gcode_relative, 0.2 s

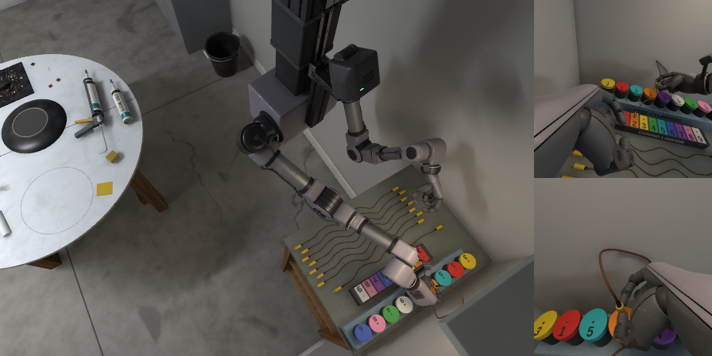R 798 -3 150, 17 72 -68, 94 -32 -11, 0, tips 16 36 108, 22 56 110, 5 45 62, -12 43 56, -28 40 51. L 562 144 206, 10 -70 -70, -96 -25 12, 9, tips 16 -29 109, 22 -63 109, 5 -43 74, -11 -40 66, -27 -38 59. Base. Camera 503 -517 1367, -30 23 -92, 62 79 -1

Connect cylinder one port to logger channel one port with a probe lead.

T1 G91 G1 X0.8 Y4.7 Z-5.6 A0.0 B0.0 C0.0 S0.0
T2 G91 G1 X0.0 Y0.0 Z0.0 A0.0 B0.0 C0.0 S8.1
